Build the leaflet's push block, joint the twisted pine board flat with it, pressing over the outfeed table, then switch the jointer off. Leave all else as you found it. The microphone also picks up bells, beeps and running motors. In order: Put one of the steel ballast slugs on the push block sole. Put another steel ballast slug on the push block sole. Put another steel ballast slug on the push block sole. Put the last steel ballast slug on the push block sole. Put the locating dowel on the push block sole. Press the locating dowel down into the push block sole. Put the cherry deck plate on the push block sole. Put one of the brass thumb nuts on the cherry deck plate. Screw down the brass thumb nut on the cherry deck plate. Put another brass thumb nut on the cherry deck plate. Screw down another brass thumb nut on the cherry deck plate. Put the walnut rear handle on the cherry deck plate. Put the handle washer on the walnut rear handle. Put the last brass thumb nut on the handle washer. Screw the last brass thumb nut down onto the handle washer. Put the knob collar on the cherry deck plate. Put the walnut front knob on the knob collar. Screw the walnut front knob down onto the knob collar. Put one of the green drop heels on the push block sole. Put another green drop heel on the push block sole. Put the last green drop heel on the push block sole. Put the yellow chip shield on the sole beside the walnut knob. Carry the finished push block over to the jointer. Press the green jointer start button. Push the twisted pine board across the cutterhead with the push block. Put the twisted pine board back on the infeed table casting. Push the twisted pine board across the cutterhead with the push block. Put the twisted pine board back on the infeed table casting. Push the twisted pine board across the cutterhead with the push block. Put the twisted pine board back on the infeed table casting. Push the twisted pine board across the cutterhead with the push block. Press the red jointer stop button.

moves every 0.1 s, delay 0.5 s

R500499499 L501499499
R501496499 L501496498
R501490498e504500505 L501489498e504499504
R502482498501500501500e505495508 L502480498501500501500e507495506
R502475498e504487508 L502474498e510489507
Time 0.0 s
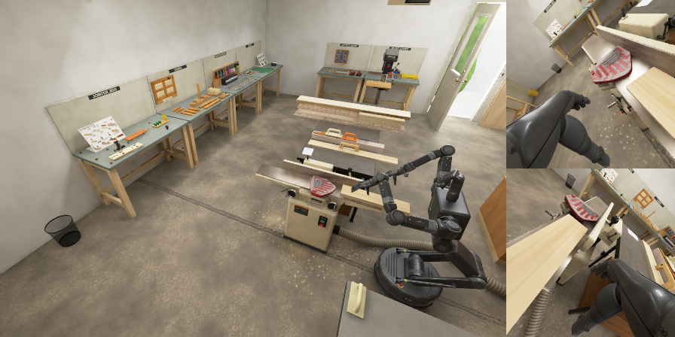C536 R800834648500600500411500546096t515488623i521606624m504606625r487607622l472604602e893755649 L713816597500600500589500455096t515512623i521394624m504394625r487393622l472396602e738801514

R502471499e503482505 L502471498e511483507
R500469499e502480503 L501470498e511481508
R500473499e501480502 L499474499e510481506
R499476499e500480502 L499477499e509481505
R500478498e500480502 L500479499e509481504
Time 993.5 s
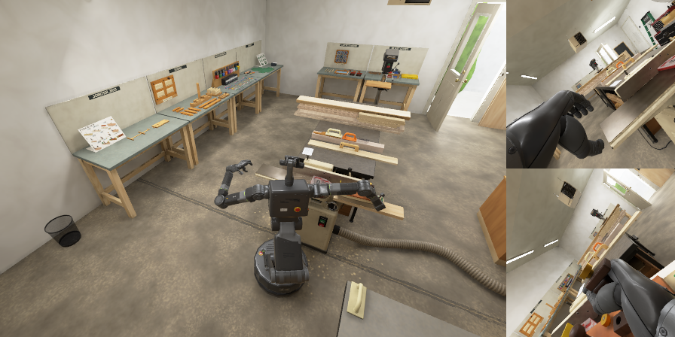C536 R729819623428486569570494571000t514547619i521549624m503546622r487547622l472558609e694774562 L485816684544578544445562444058t515490624i521417625m504417625r487417621l473414609e430828584

hold
hold
hold
hold
Rl502500500
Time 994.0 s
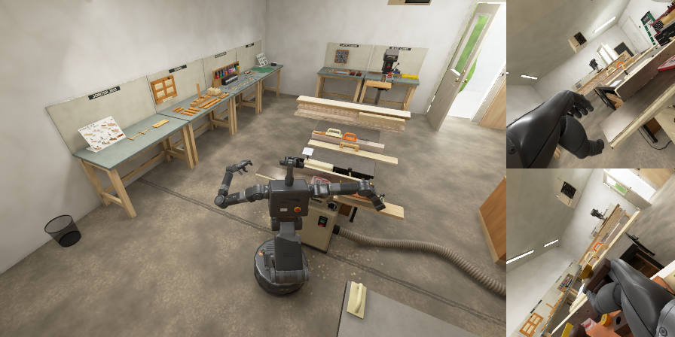C536 R729819623428486569570494571000t514547619i521549624m503546622r487547622l472559609e694774562 L485816684544578544445562444058t515490624i521417625m504417625r487417621l473414609e430828584

Rt513541466
hold
R498498500
R498502500500501501500
R497508500502502501500
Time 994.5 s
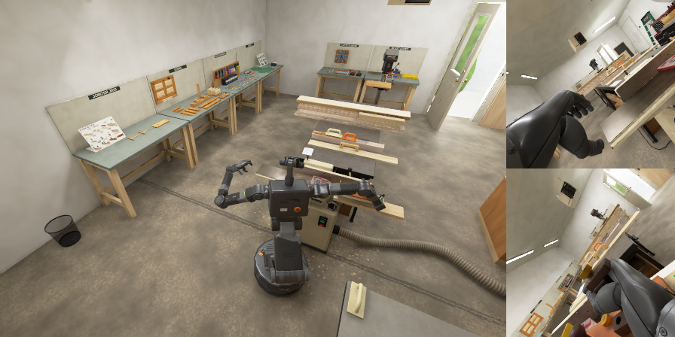C536 R729819623428486569570494571000t514547619i521549624m503546622r487547622l472559609e694774562 L485816684544578544445562444058t515490624i521417625m504417625r487417621l473414609e430828584

R496512501503502501500
R496513501
R497511501
R498506500500500501500
R497503500
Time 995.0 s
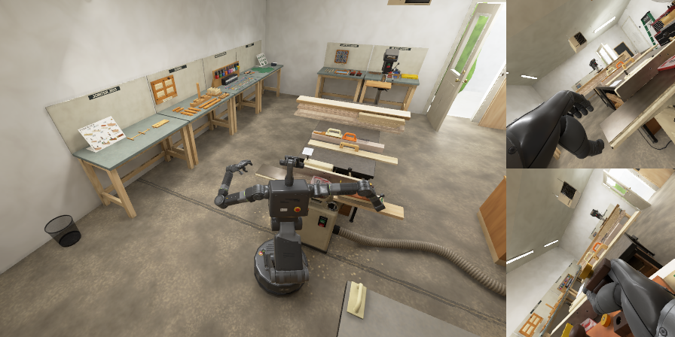C536 R729820623429486569570494571000t514547619i521549624m503546622r487547622l472559609e694775562 L485816684544578544445562444058t515490624i521417625m504417625r487417621l473414609e430828584

R497501501
hold
hold
Rt513541466i497473483
hold
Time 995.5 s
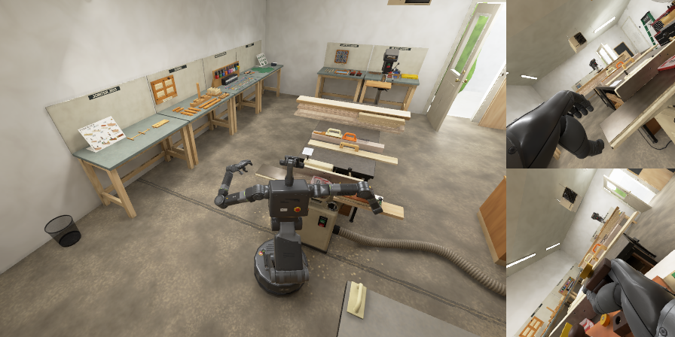C536 R728827622430483569571491570000t514548619i521549624m503546622r487547622l472559609e696781565 L485816684544578544445562444058t515490624i521417625m504417625r487417621l473414609e430828584

hold
hold
hold
hold
hold
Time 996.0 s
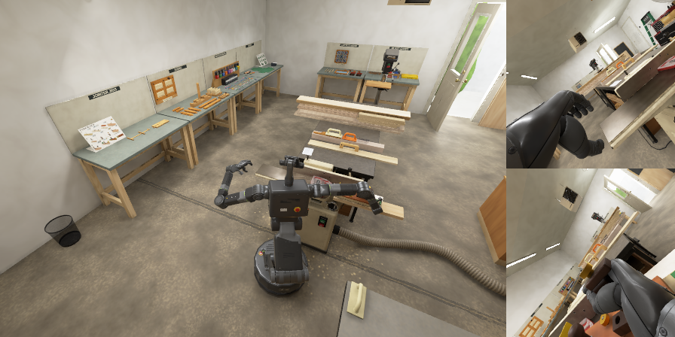C536 R728827622430483569571491570000t514548619i521549624m503546622r487547622l472559609e696781566 L485816684544578544445562444058t515490624i521417625m504417625r487417621l473414609e430828584

R498501503
R500504506m502491495
R503506512499501502500
R507508521i497472483
R511509528m501491494
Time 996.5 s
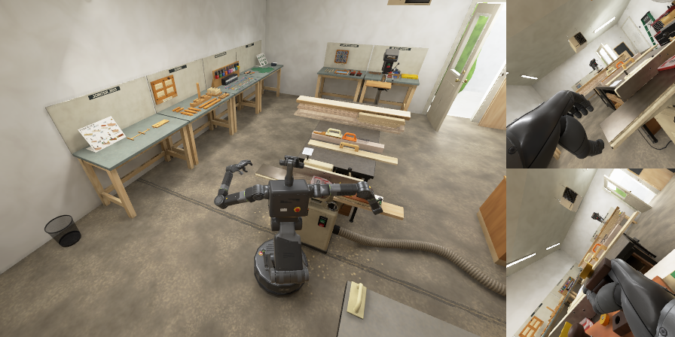C536 R728827622430483569571491570000t514548619i521549624m503546622r487547622l472559609e696781566 L485816684544578544445562444058t515490624i521417625m504417625r487417621l473414609e430828584

R513510533
R514511534500500502500
R514511534
R513511533
R509511531i497470481
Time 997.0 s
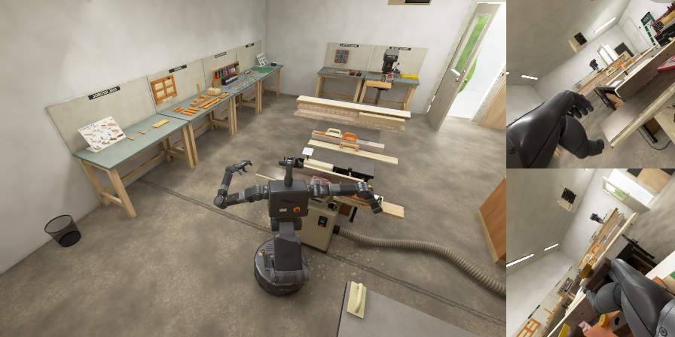C536 R730827626431484571572491569000t515548619i521549625m504546622r487547622l473559609e696783567 L484816683544578544446563444058t515490624i521417625m504417625r487417621l473414609e430828584

R502511529t508538473i497472483l500499500
R491512526
R482512523
R474512521t508538472i496471483m500490494l500499500
R468512521l500498500
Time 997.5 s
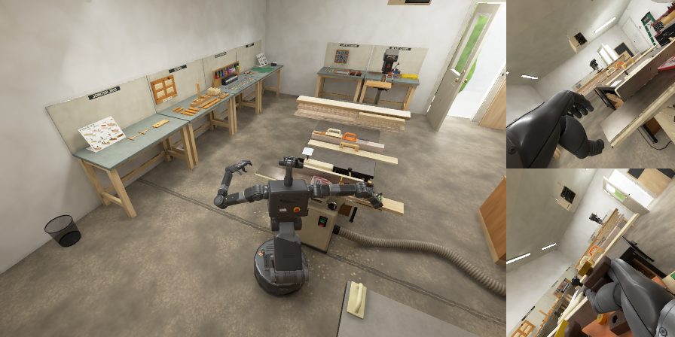C536 R737828640432487572573490568000t515548619i521550625m505546622r487547622l473559609e697790573 L484816684544578544446563444058t515490624i521417625m504417625r487417621l473414609e431828584

R465512522502499508500
R463512521502499508500l501498500
R463513520m500489494l501498500
R463512520
R463512520l500498500
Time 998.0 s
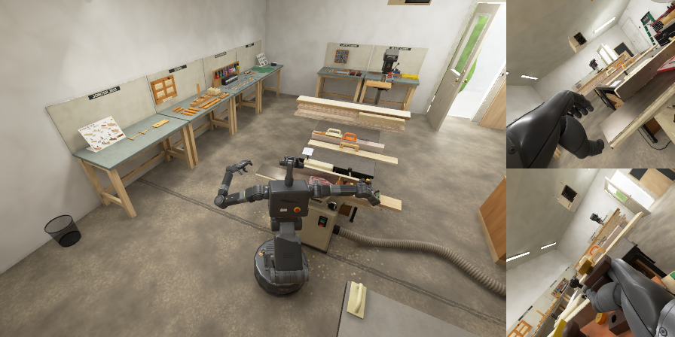C536 R734829648432489572573489567000t515549619i522550625m505547623r487547622l472558609e697790574 L485816684544578544445562444058t515490624i521417625m504417625r487417621l473414609e431828585

R461512520t508538471
R461513520l500498499
R461512520
R462512520
R462512519
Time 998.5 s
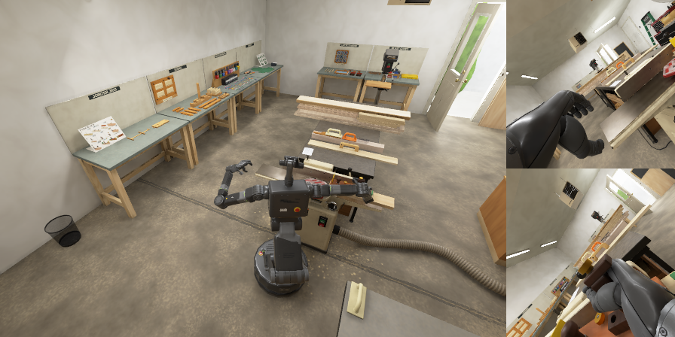C536 R722829655431490572573488568000t515549619i522549625m505547623r487547622l473555609e697786570 L485816684544578544445562444058t515490624i521417625m504417625r487417621l473414609e431828585

R463512518
R466512517
R471512514
R477512511
hold
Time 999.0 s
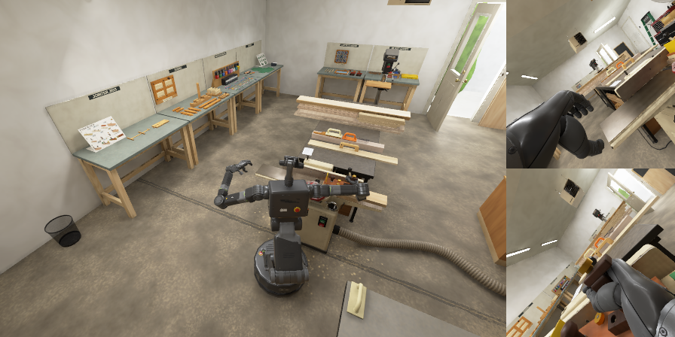C536 R709829662431490572573488568000t515549619i522549625m505547623r487547622l473553608e697784568 L485816684544578544445562444058t515490624i521417625m504417625r487417621l473414609e431828585

hold
R487512506
hold
hold
hold
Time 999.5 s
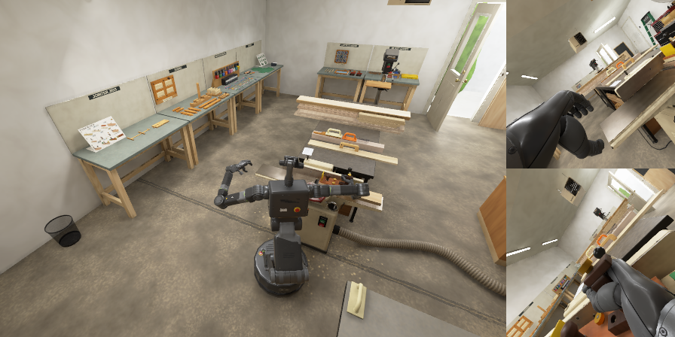C536 R701829666431490572572488568000t515549619i522549625m505547623r487547622l473553608e697784568 L485816684544578544445562444058t515490624i521417625m504417625r487417621l473414609e431828585

hold
hold
hold
hold
R486512506
